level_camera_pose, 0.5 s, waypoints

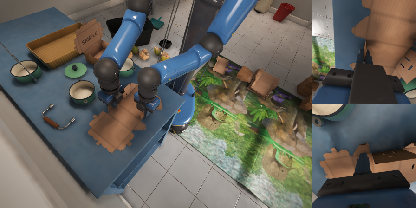R -137 566 339, -5 100 3, 58 0 82, 0. L 11 567 307, 0 100 -1, -81 0 58, 5. Base. Camera 593, 9 85 53, 99 -10 0
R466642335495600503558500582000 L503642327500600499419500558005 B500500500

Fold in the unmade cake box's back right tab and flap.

R458639340495600503558500581030 L503642327500600499419500558000 B500501500
